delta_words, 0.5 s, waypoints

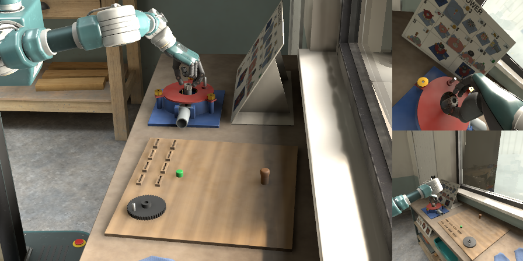R -48 815 1840, 0 100 1, 99 1 -10, 27, tips 15 26 125, 24 68 126, 6 68 125, -10 41 66, -22 39 59. Base. Camera 906, -1 47 88, 100 3 0

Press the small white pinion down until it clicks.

R left 3 up 17 tipaway 0 close 19t500510500i500489500m500490500r500500499l500500500 B500500500
